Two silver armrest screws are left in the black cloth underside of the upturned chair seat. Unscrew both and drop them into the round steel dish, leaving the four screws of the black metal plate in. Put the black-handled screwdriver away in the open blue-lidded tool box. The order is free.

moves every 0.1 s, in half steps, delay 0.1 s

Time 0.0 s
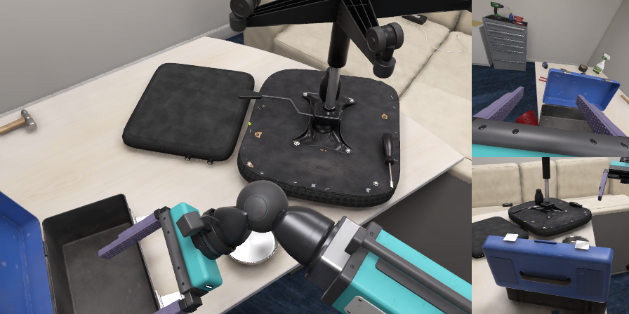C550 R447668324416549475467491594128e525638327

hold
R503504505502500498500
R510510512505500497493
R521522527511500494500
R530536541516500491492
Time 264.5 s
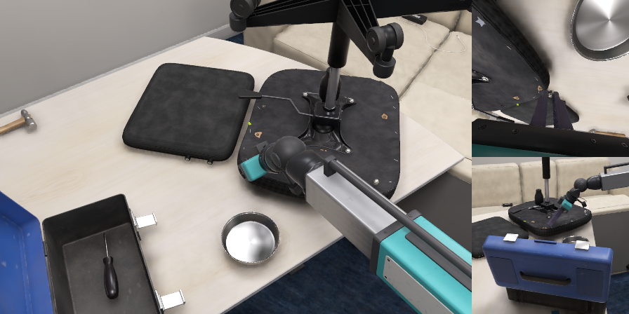C550 R499740442467580550417501445012e535679386

R492514382495488497500
R491522386495490497500
R493534398495490497500
R494546411495492497500
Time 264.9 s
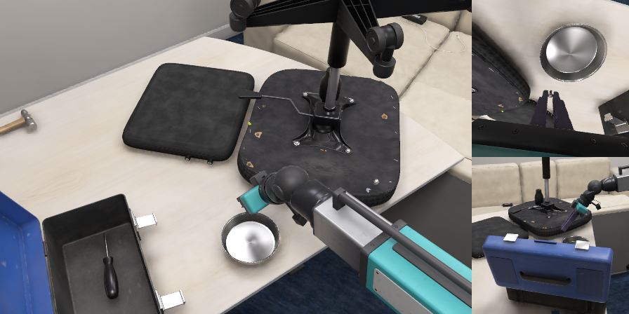C550 R498741420466582546421501439012e536680366

R496552432496494499500
R496556450498494500500
R496550469498496500500
R497542483498498500500
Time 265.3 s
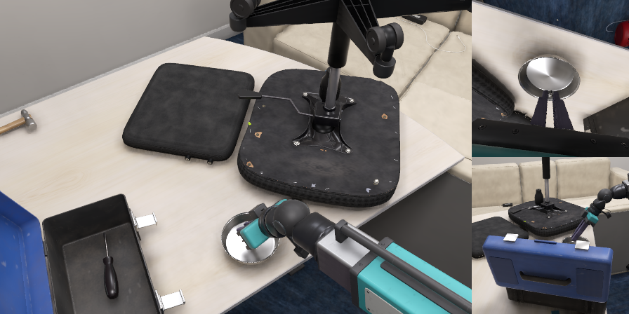C550 R497753402464584542424500435012e537687354

R501530494
R500518498
R500508500
hold
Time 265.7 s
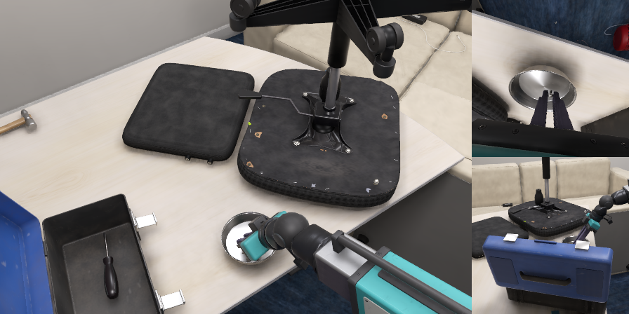C550 R496759400464584541425500434012e537693353

hold
hold
R500500500500500500516
hold
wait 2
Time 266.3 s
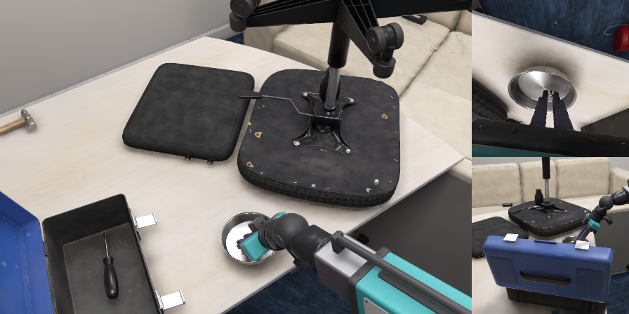C550 R496760400464584541425500434020e537693353

hold
hold
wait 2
R502488500
R504476501
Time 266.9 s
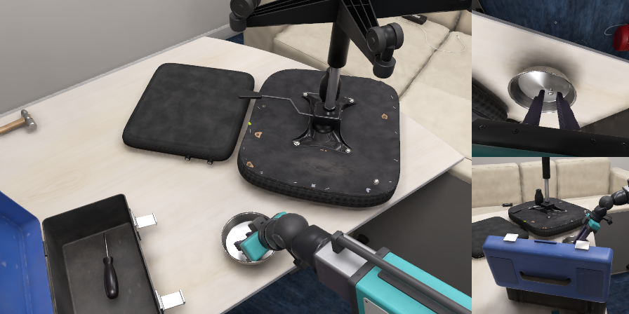C550 R496760400464584541425500434028e537693353

R511460504500502500500
R520446510500504500500
R539438516498508500500
R556436524498510500500
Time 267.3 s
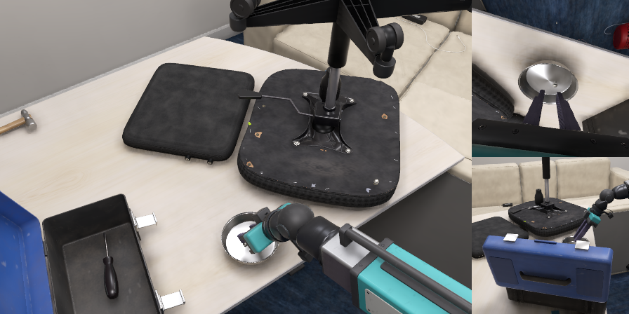C550 R500750401465584541424500435028e539686353

R577446532498514500500
R594458538498516498500
R606472542498520498500
R611482546500520498500
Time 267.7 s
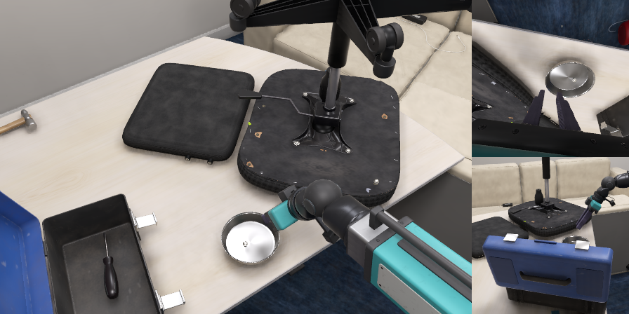C550 R517740408470585543417499444028e550676357

R613488546500520498500
R615490546500522498500
R615494548500522498500
R615498548500522498500
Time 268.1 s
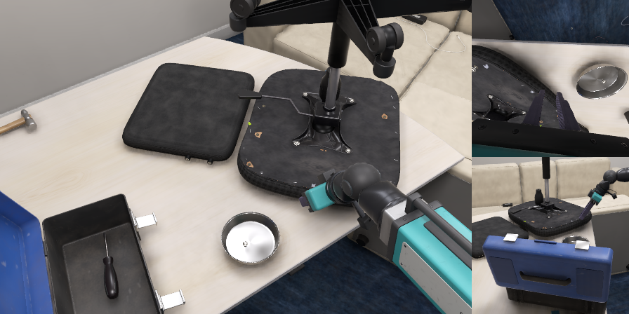C550 R538737416476585546411500455028e565673362

R615502546500522500500
R613504546502522500500
R611504546502520498500
R606506542502520498500
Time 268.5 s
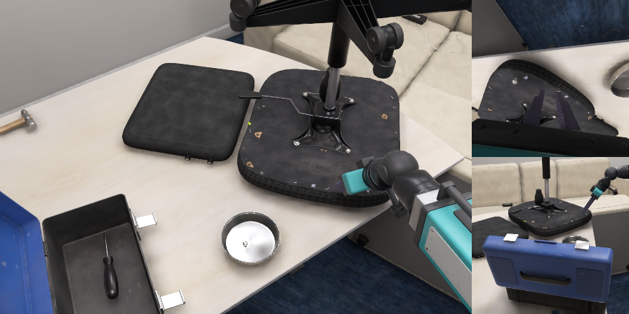C550 R565738427484585550404499471028e581673368

R590506537502516498500
R572504529502514498500
R551502521500510498500
R532502513500506498500
